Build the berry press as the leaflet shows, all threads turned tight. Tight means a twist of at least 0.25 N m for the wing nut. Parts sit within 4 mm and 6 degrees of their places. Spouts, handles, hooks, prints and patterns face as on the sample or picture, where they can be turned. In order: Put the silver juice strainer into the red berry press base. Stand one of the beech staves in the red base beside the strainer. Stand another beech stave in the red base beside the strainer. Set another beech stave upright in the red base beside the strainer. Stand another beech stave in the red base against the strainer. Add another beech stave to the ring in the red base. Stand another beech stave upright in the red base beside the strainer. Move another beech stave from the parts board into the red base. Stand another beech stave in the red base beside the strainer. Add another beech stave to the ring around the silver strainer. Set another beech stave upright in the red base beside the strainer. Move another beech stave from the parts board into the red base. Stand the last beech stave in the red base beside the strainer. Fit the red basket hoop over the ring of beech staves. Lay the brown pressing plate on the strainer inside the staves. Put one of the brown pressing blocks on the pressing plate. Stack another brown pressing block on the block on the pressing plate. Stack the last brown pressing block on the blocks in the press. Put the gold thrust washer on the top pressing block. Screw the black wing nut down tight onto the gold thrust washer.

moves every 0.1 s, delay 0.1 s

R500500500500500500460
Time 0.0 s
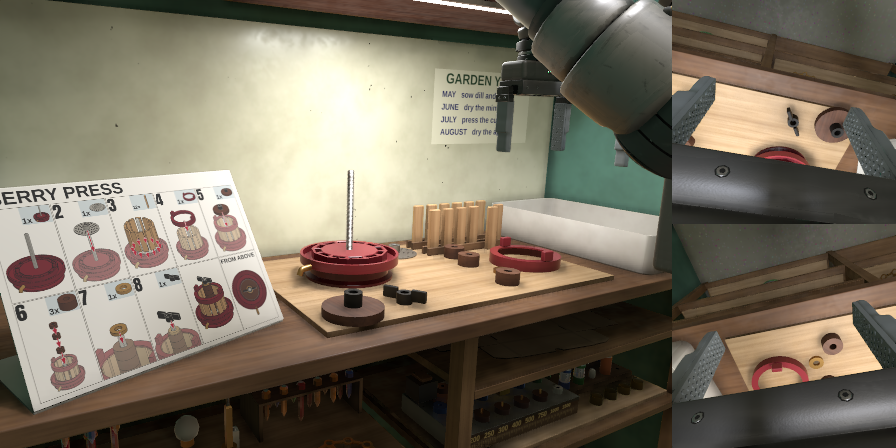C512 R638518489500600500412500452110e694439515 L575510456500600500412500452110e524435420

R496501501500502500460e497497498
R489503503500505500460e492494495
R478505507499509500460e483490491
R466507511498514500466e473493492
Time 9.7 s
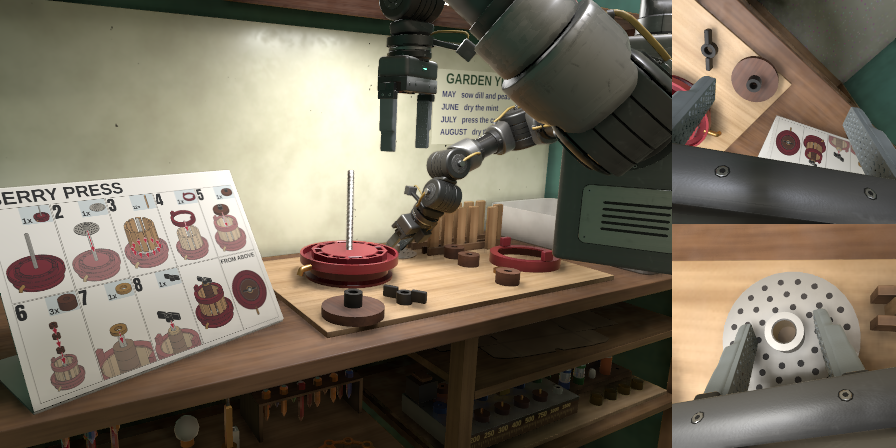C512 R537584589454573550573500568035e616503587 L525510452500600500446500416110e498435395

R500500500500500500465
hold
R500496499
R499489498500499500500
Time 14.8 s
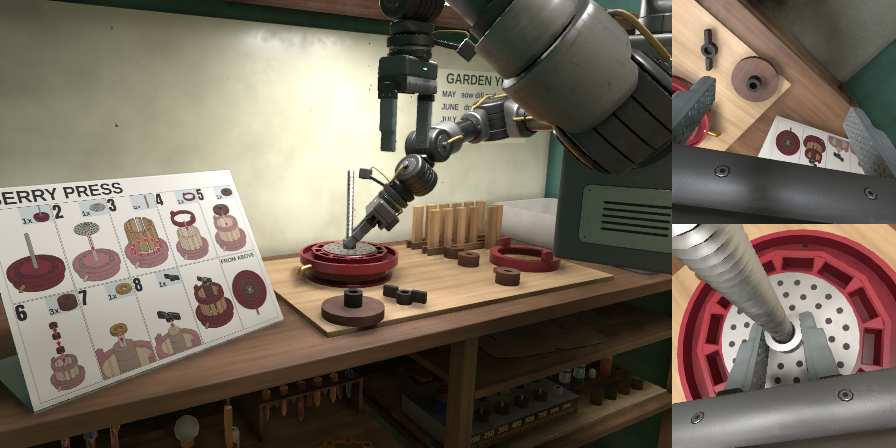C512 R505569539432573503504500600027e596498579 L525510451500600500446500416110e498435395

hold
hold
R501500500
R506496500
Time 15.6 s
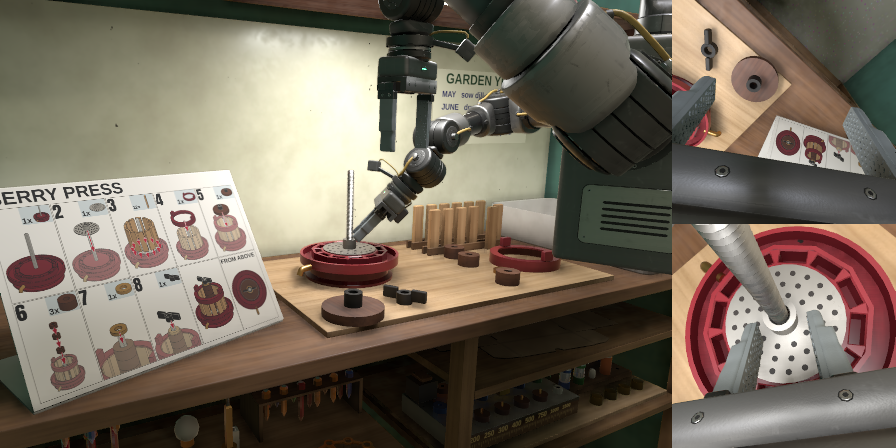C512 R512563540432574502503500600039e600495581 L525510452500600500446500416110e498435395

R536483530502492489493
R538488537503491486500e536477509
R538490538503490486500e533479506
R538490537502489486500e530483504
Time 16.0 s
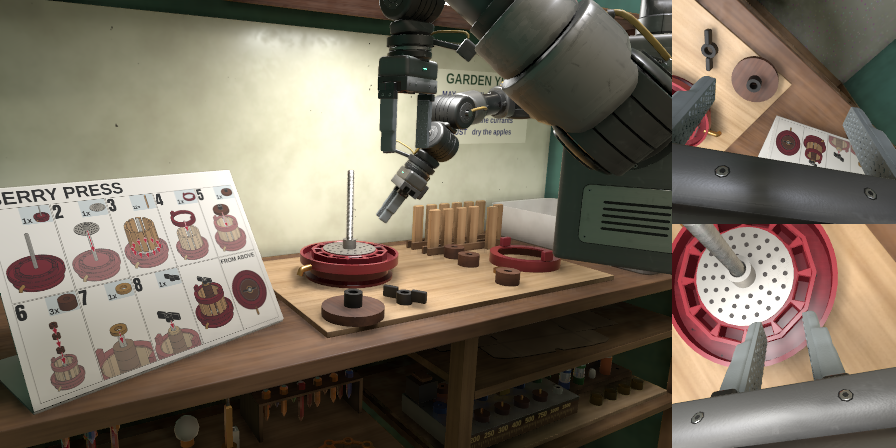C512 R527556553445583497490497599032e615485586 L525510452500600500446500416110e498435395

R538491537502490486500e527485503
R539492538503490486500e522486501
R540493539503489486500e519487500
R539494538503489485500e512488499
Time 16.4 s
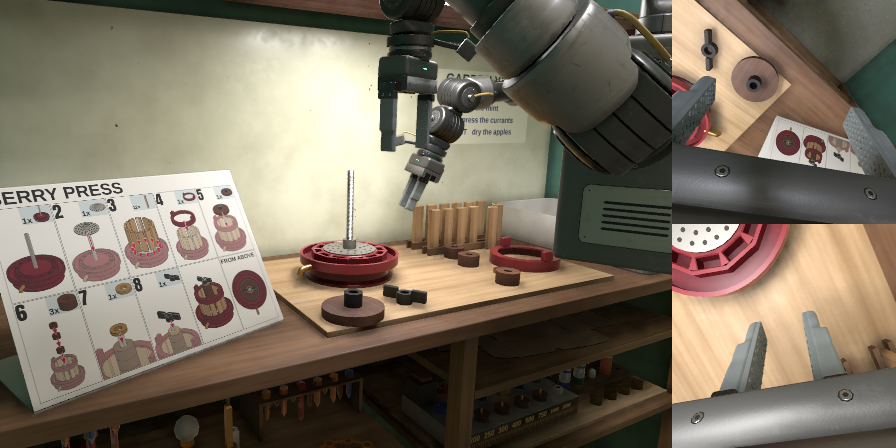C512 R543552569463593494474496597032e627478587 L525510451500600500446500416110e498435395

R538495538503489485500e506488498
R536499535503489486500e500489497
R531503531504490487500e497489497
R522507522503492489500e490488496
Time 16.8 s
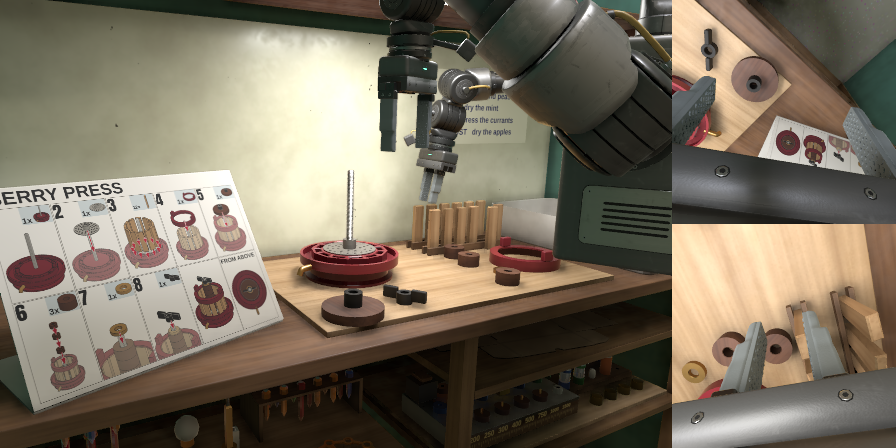C512 R559551584483598493459499591032e631474587 L525510452500600500446500416110e498435395

R511508512502495493500e490492497
R504505505502498497500
R501502501
hold
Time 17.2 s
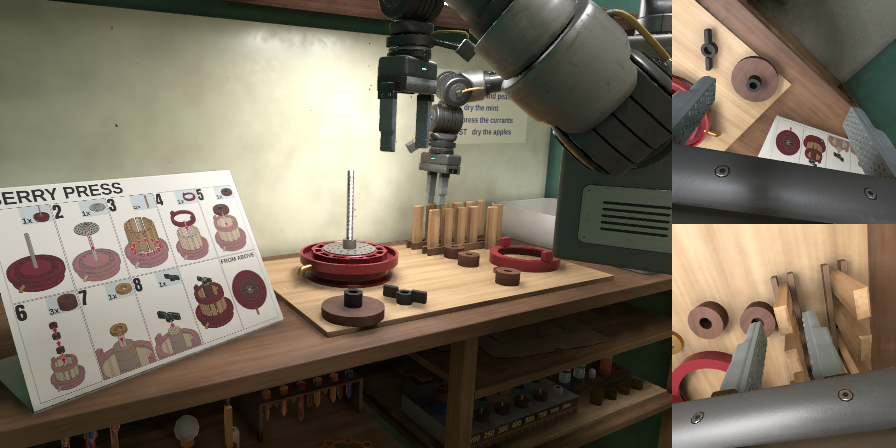C512 R563554589492600496453500588032e628471586 L525510452500600500446500416110e498435395

hold
R501507500
R501515500
R501521500
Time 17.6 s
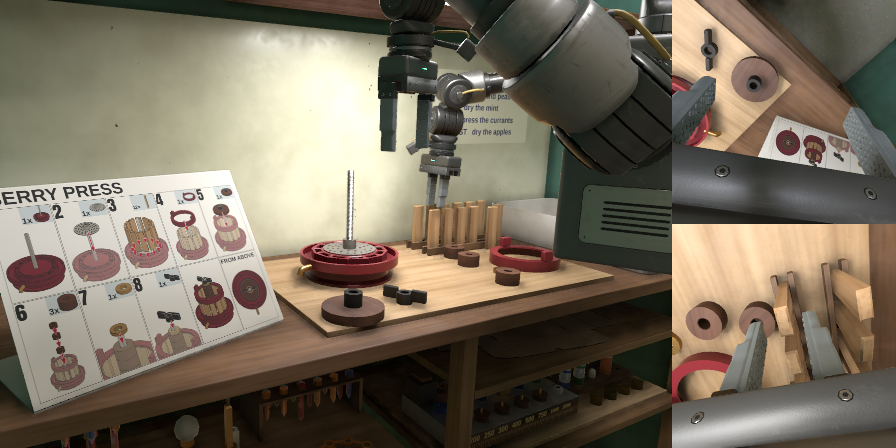C512 R564556589492600496453500588032e628471586 L525510451500600500446500416110e498435395

R500522500500499500500
R500517500
R500509499
R500503500
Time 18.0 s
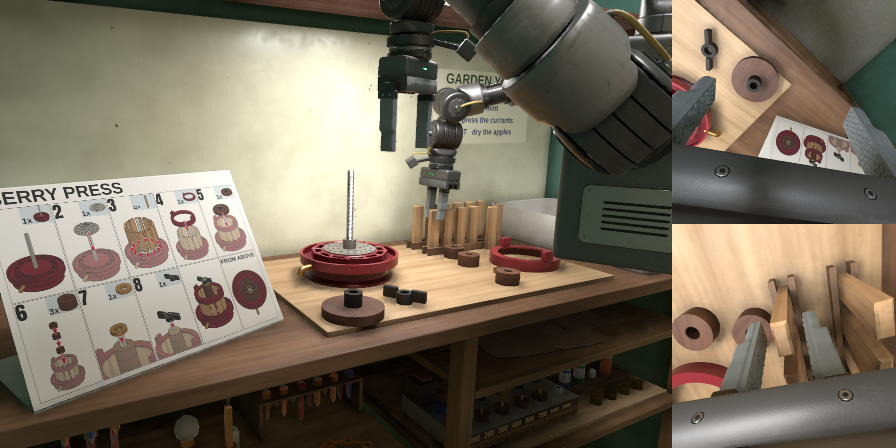C512 R564564589492600496452500588032e627476587 L525510452500600500446500416110e498435395

hold
hold
R500500500500500500468
hold
hold
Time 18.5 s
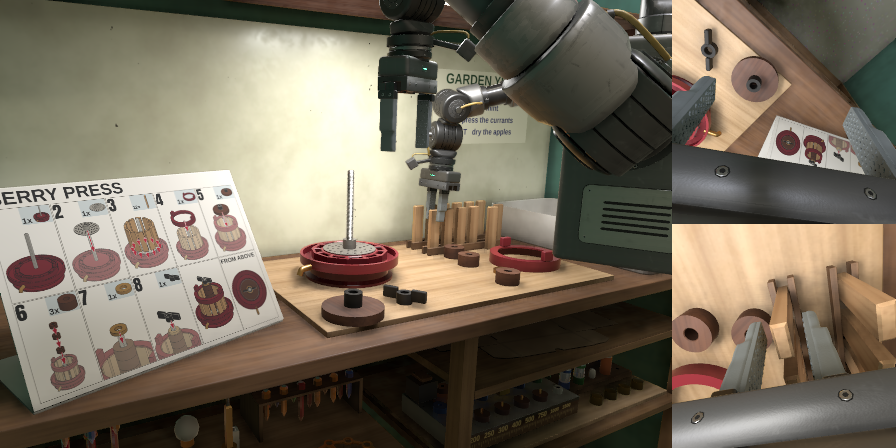C512 R564564589492600496452500588032e627476587 L525510452500600500446500416110e498435395

hold
hold
hold
R500498500
R500491500
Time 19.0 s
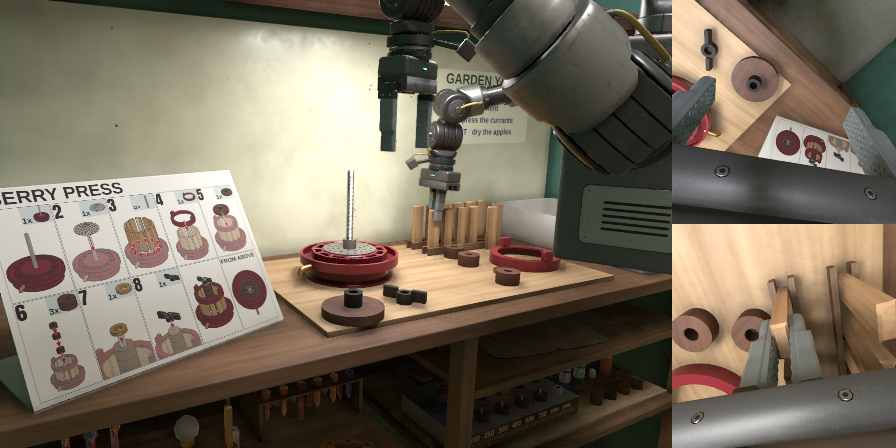C512 R564564589492600496452500588011e627476587 L525510452500600500446500416110e498435395

R499481500500501500500
R491468499501506500500
R481459499500511500500
R466463500500515499500
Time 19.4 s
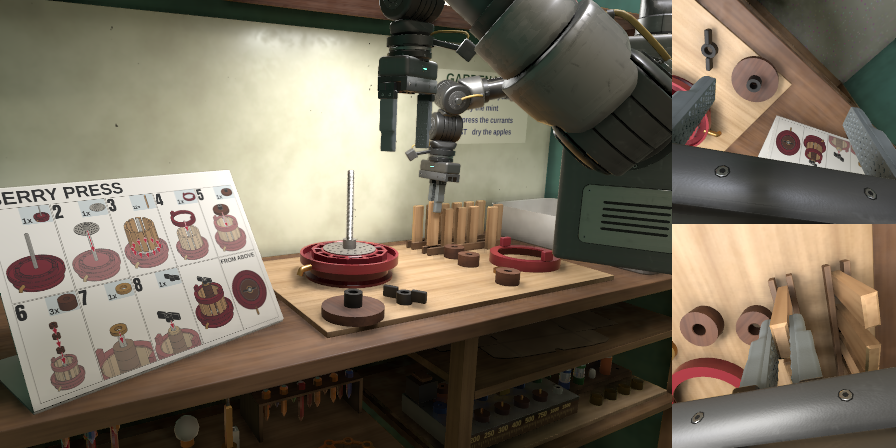C512 R563557589492600496456500590011e627473586 L525510452500600500446500416110e498435395

R453473500500517499500e453478482
R445484500500517500500e445482478
R443491500501517500500e445491476
R444496499501517500500
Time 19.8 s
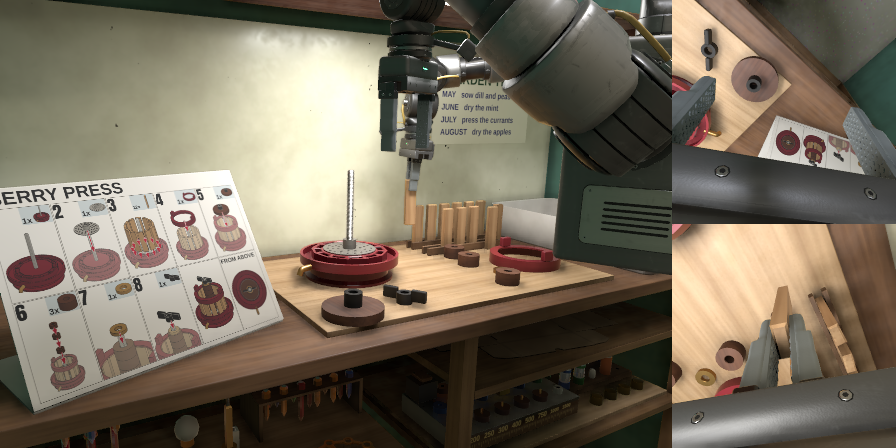C512 R541544589492600498481501598011e603464576 L525510451500600500446500416110e498435395

R445498497501517501500
R446498491501518501500
R447498484501519500500
R453499474500519500500
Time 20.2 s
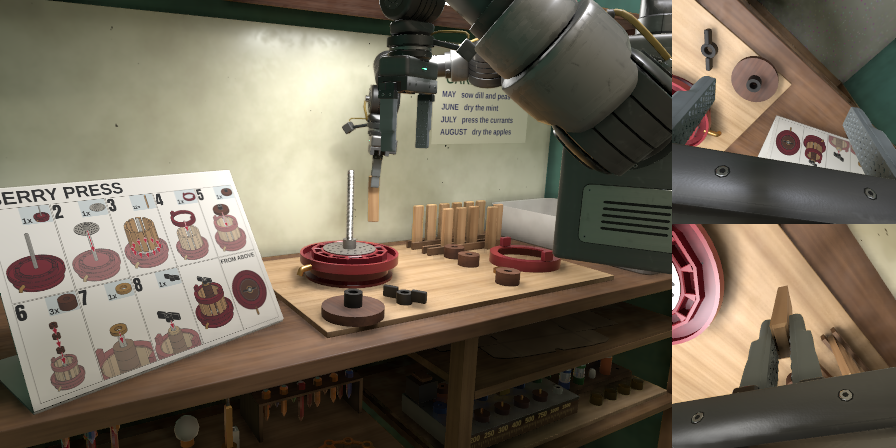C512 R521543587492600500504500600011e584466566 L525510452500600500446500416110e498435395

R459499466500519501500e462506462
R467498459501520501500e474499468
R475497454501519500500e482495473
R482497449500518500500e489491479
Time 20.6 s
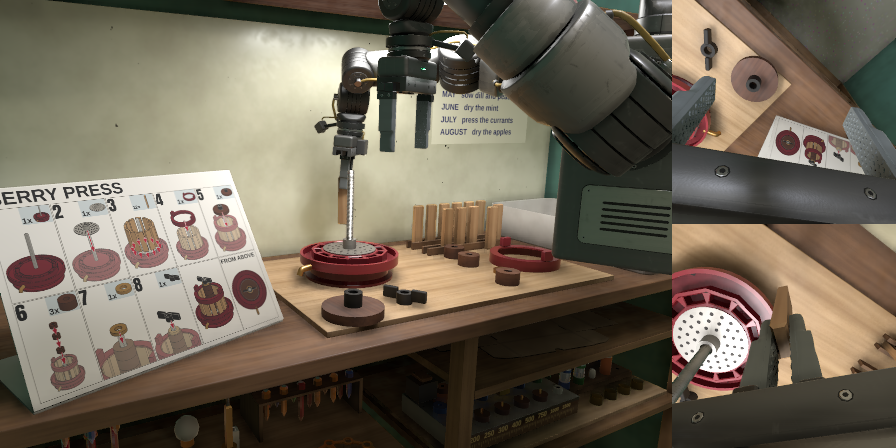C512 R503542573492600503533500594011e567469549 L525510451500600500446500416110e498435395

R487498446500517500500e494490484
R490500445500517500500e495490484
R491501445499517500500e492491480
R492505447499518500500e491496479
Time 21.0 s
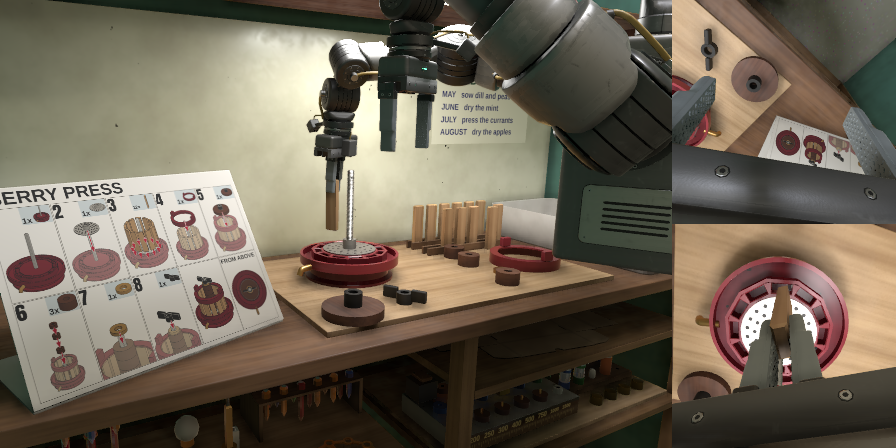C512 R496541550493600506556499583011e563465540 L525510452500600500446500416110e498435395

R493509450500518500500e488502478
R495512465500514500500e491504484
R497512482499509500500e495503491
R499508494499504500500
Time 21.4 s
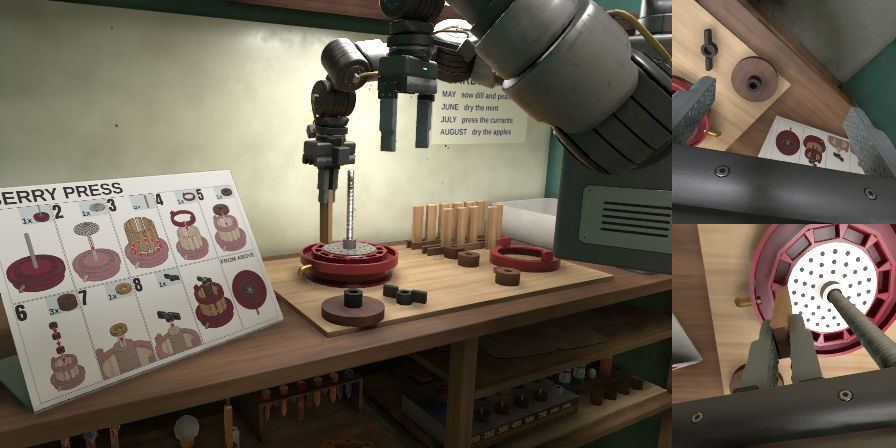C512 R493545530495600507574499567011e558465531 L525510451500600500446500416110e498435395

hold
hold
hold
R500503498
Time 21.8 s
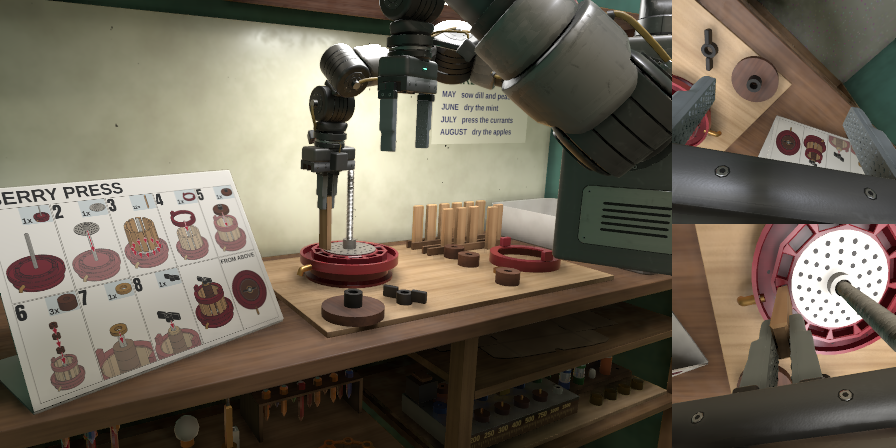C512 R493547528495600506577500564011e558465530 L525510452500600500446500416110e498435395

R501506498501499501500
R501508499
R500508500
R500510500
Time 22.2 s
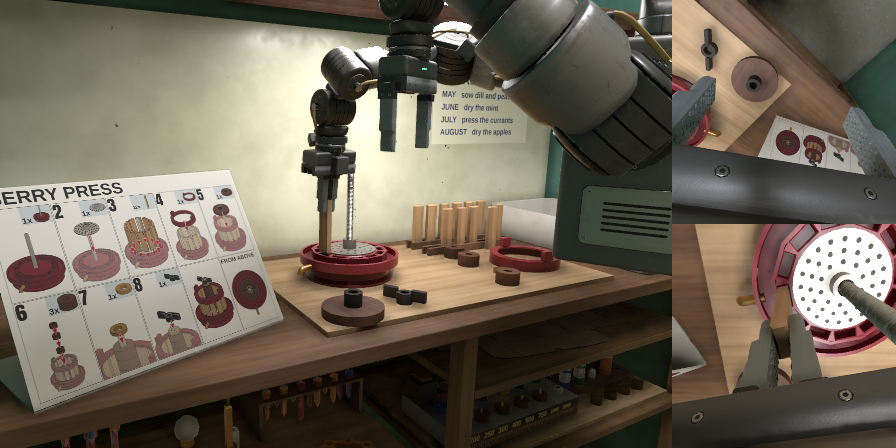C512 R493549527494600507576500565011e558466531 L525510451500600500446500416110e498435395

R500512500
R500511500
R500508500
hold
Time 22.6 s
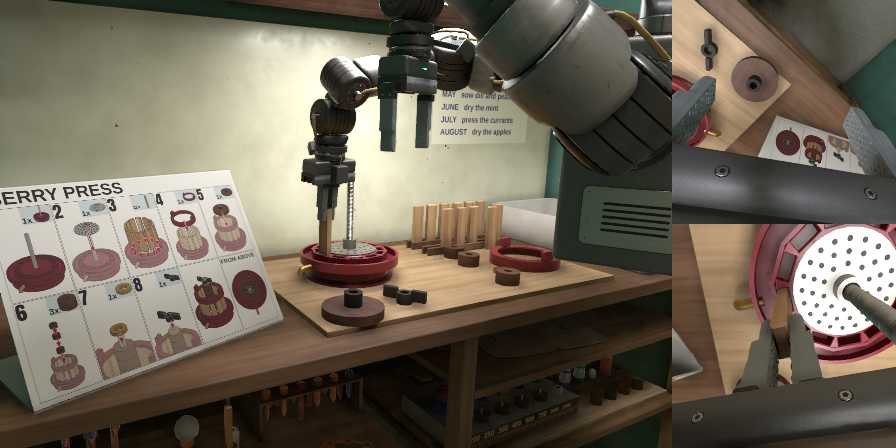C512 R493554527494600507576500565011e557469532 L525510451500600500446500416110e498435395

hold
hold
R500501500500500500510
hold
hold
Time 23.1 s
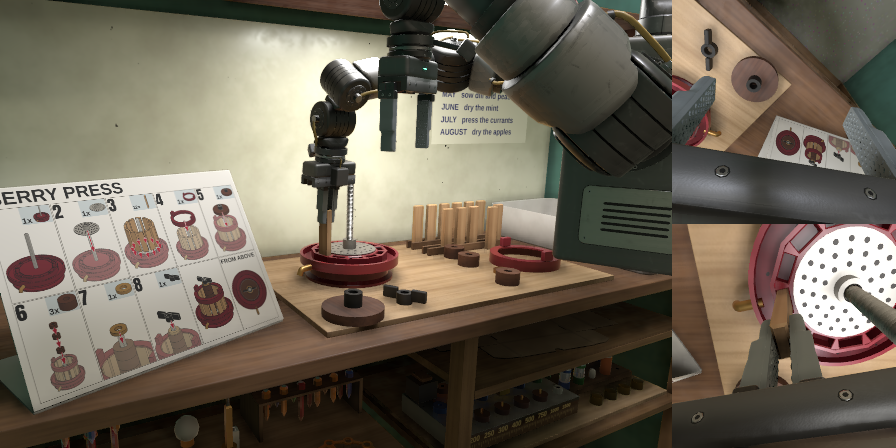C512 R493554527494600507576500565012e557470532 L525510451500600500446500416110e498435395

hold
R500495500
R500487500
R500478499499502500500
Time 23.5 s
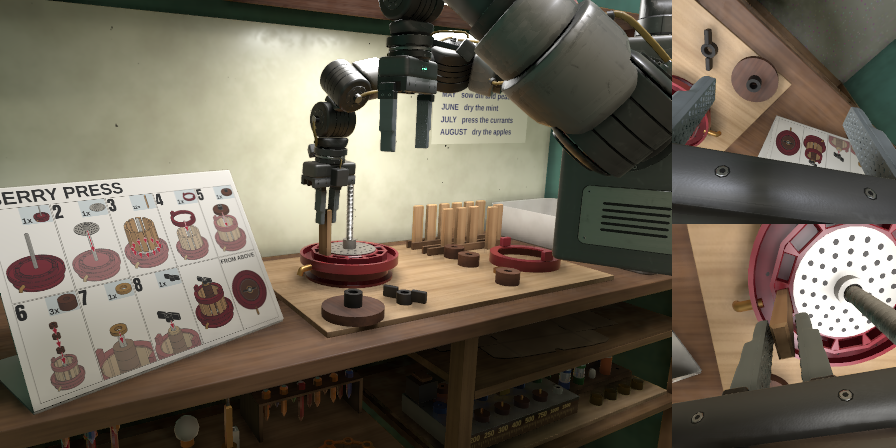C512 R493554527494600507576500565021e557469532 L525510452500600500446500416110e498435395

R501472498498507501500
R501473497497512502500
R501481496496516502500
R501490495495518502511e505493505
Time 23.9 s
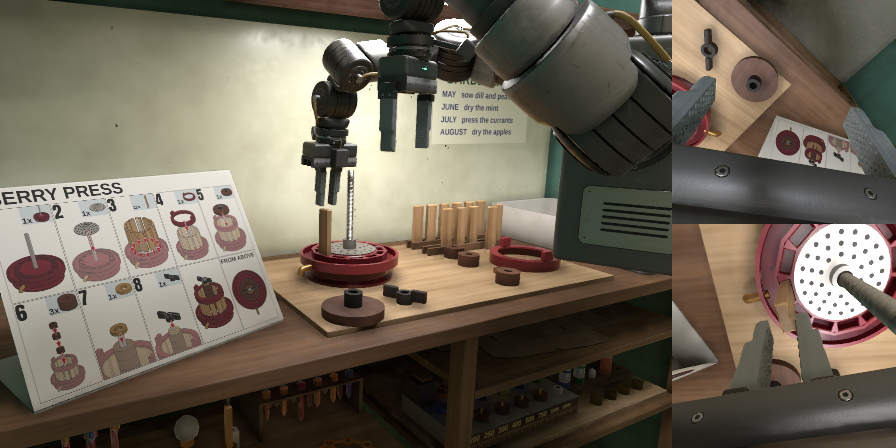C512 R493544527493600505582503557021e559464532 L525510451500600500446500416110e498435395

R501494495495518502500e506494507
R503494496496518503500e508493510
R506496497496519503500e510495514
R516499499496519502500
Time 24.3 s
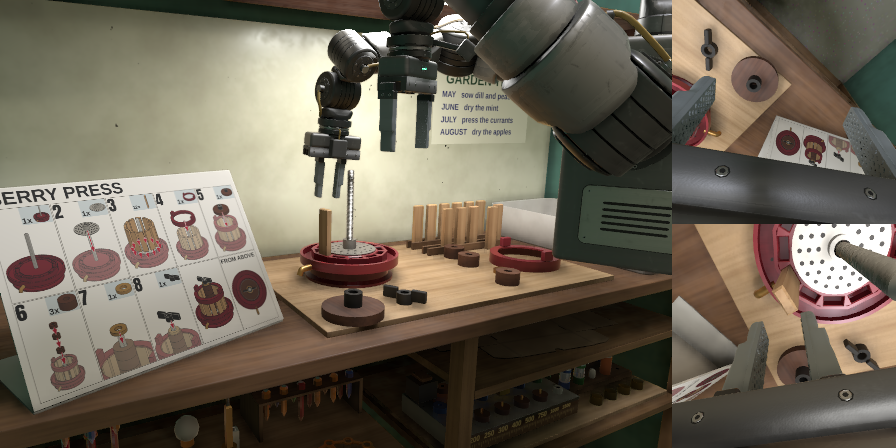C512 R494540525490600501594509533032e562461535 L525510451500600500446500416110e498435395

R528503503497518501500
R540507508498515499500e526494534
R548510512500511498500e529493533
R552512513502507497500e530497532
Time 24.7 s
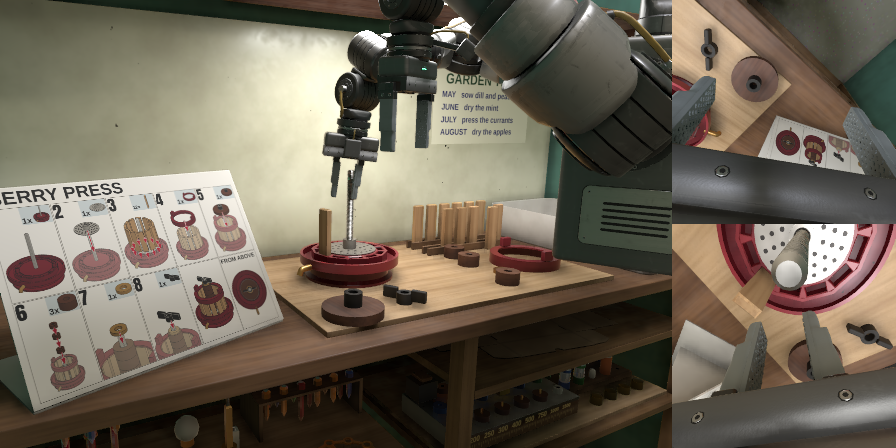C512 R505541526489599499599511506032e570460548 L525510452500600500446500416110e498435395

R553514515502504496500e528502530
R553514518502504496500e529502529
R551513523502505497500e532502528
R548510529501507497500
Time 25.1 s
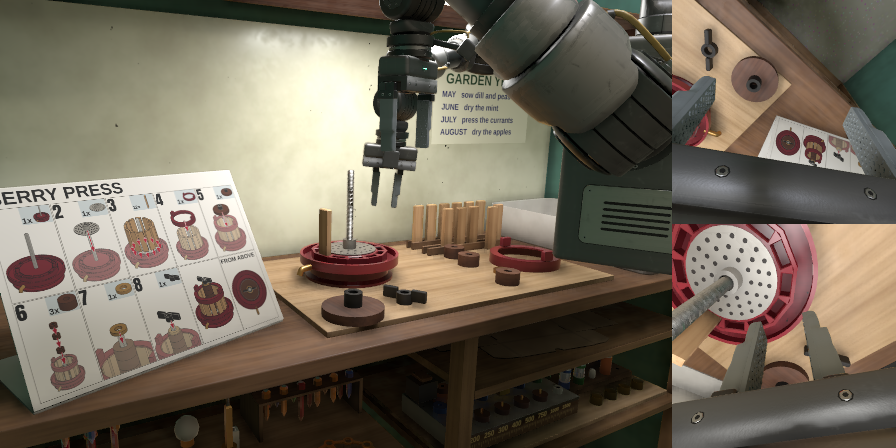C512 R527547533492600503600508498032e583459561 L525510451500600500446500416110e498435395

R544506534500509497500e538498524
R539502539500512498500e541493521
R533498544499515500500e543497520
R525495546498517501500e543502520
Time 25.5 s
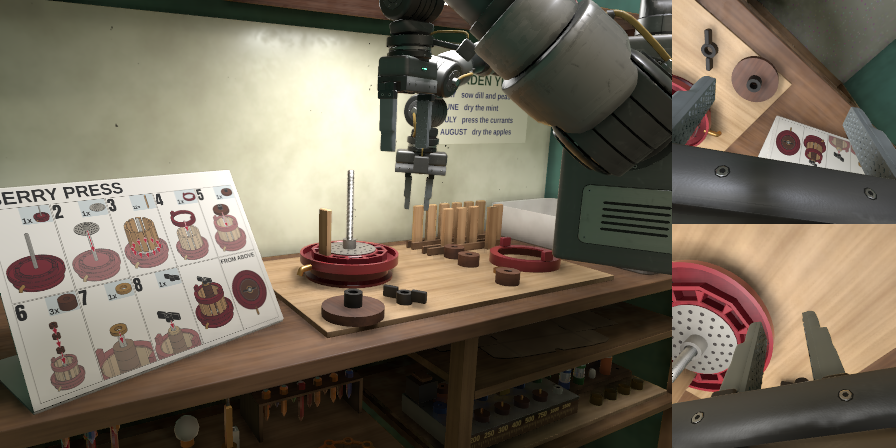C512 R547550547496600505599505484032e599459572 L525510452500600500446500416110e498435395

R519493548497518501500e539504516
R514491549497519501500
R511492548498519501500
R508494546499519501500
